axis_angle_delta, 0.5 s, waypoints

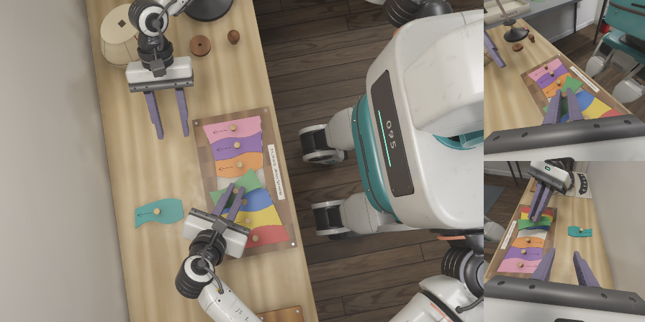R 538 -122 124, 3 68 -74, 100 -5 0, 46. L 419 31 81, -36 -61 -71, -88 48 4, 14. Base. Camera 409 109 1039, -2 -15 -99, -99 15 -1

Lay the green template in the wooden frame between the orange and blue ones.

right position: 0.0 0.0 0.0; rotation: 0.94 0.24 0.24 0.1
left position: -1.7 -1.8 -2.4; rotation: 0.00 0.03 -1.00 17.8; gripper: 0.0
base: 0.0 0.0 0.0
